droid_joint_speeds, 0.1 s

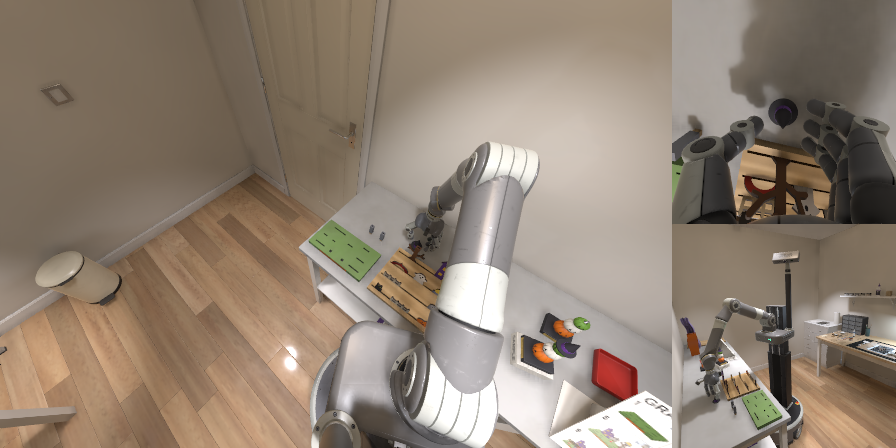R joints 6 59 1 90 -11 35 90, 644 -54 57, 0 0 -100, -23 -97 0, 54, tips 0 -40 176, 30 38 178, 0 37 178, -30 38 178. Torso joints 901. Base. Camera 11 174 960, 56 14 -81, 25 -97 0

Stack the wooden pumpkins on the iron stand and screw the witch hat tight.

[0.00, 0.16, -0.01, -0.09, 0.03, -0.09, 0.01, 0.70, 0.000, 0.000, 0.000, 0.000, 0.000, 0.000, 0.000, 0.000, 0.000, 0.000, 0.000, 0.000, 0.000, 0.000, 0.000, 0.00]
